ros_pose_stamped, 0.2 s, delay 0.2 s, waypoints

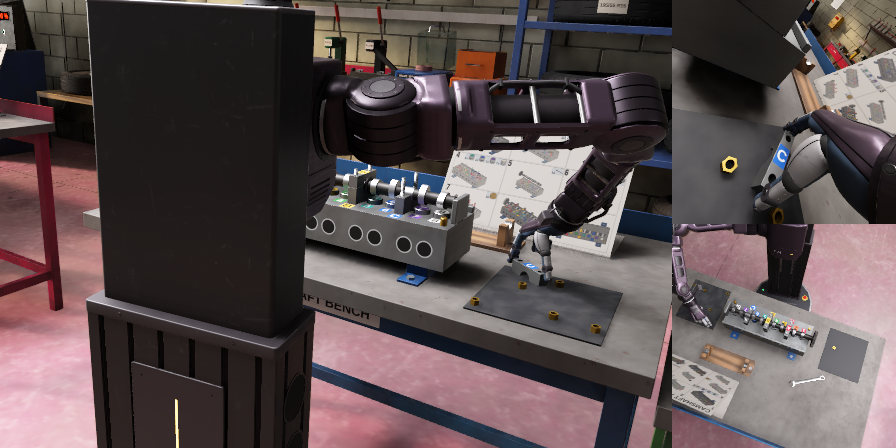R 462 -352 23, 0 0 -100, 72 70 0, 81, tips 13 -11 103, 20 89 104, 6 89 105, -8 34 55, -18 33 50. Base. Camera -708 -402 445, 89 34 -31, 37 -93 5
pose: {position: {x: 0.4615, y: -0.3525, z: 0.0227}, orientation: {x: 0.388, y: 0.921, z: 0.000, w: 0.000}}
gripper: {position: 0.0806}
thumb: {thumb_x: 0.0129, thumb_y: -0.0106, thumb_z: 0.1031}
index: {index_x: 0.0199, index_y: 0.0892, index_z: 0.1043}
middle: {middle_x: 0.0058, middle_y: 0.0890, middle_z: 0.1047}
ring: {ring_x: -0.0080, ring_y: 0.0338, ring_z: 0.0550}
little: {little_x: -0.0178, little_y: 0.0328, little_z: 0.0500}
base: {forward: 0.0000, left: 0.0000, turn_left: 0.000}

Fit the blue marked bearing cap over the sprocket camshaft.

pose: {position: {x: 0.4607, y: -0.3522, z: 0.0236}, orientation: {x: 0.389, y: 0.921, z: 0.000, w: 0.000}}
gripper: {position: 0.0644}
thumb: {thumb_x: 0.0131, thumb_y: -0.0004, thumb_z: 0.1053}
index: {index_x: 0.0199, index_y: 0.0842, index_z: 0.1053}
middle: {middle_x: 0.0053, middle_y: 0.0816, middle_z: 0.1057}
ring: {ring_x: -0.0080, ring_y: 0.0338, ring_z: 0.0551}
little: {little_x: -0.0174, little_y: 0.0335, little_z: 0.0487}
base: {forward: 0.0000, left: 0.0005, turn_left: 0.000}
